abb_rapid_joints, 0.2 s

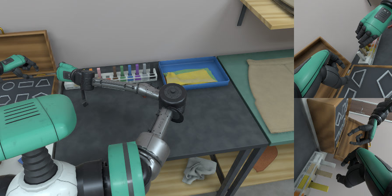R joints 117 41 -94 107 35 -33 -4, 689 -10 915, 89 -5 -45, 11 99 10, 14, tips 15 26 124, 15 67 125, 7 43 74, -10 41 66, -21 39 60. L joints 130 54 -106 88 133 -30 -36, 695 143 926, 31 -36 -88, -57 67 -47, 12, tips 15 -28 125, 16 -67 126, 6 -43 74, -10 -40 66, -22 -39 59. Torso joints 92. Base. Camera -183 -200 1593, 69 -13 -72, -18 -98 1
T_ROB_R: MoveAbsJ [117.1,41.2,-94.4,106.6,35.4,-33.1,-3.9], vmax, fine, tool0;
T_ROB_R: g_MoveTo 13.8;
T_ROB_R: Set_thumb [15.1,26.5,124.3];
T_ROB_R: Set_index [15.1,67.3,125.1];
T_ROB_R: Set_middle [6.5,43.3,74.1];
T_ROB_R: Set_ring [-9.5,40.5,65.5];
T_ROB_R: Set_little [-21.3,38.8,59.7];
T_ROB_L: MoveAbsJ [129.5,54.5,-105.7,88.1,133.0,-30.2,-35.8], vmax, fine, tool0;
T_ROB_L: g_MoveTo 12.3;
T_ROB_L: Set_thumb [15.3,-27.7,124.7];
T_ROB_L: Set_index [15.6,-66.9,125.9];
T_ROB_L: Set_middle [6.1,-43.2,74.3];
T_ROB_L: Set_ring [-10.0,-40.3,65.7];
T_ROB_L: Set_little [-21.7,-39.0,59.3];
Set_torso [92.2];
Set_base [0.0,0.0,0.0];

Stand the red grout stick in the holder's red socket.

T_ROB_R: MoveAbsJ [114.5,43.3,-91.3,109.6,32.6,-37.4,2.6], vmax, fine, tool0;
T_ROB_R: g_MoveTo 13.7;
T_ROB_R: Set_thumb [14.6,26.0,123.7];
T_ROB_R: Set_index [15.0,67.5,125.1];
T_ROB_R: Set_middle [6.5,43.2,74.1];
T_ROB_R: Set_little [-21.1,38.8,59.8];
T_ROB_L: g_MoveTo 12.0;
T_ROB_L: Set_thumb [15.4,-27.5,124.7];
T_ROB_L: Set_index [15.5,-66.9,125.8];
T_ROB_L: Set_middle [5.7,-43.5,73.7];
T_ROB_L: Set_ring [-10.0,-40.3,65.5];
T_ROB_L: Set_little [-21.4,-38.7,59.1];
Set_base [0.0,0.1,0.0];
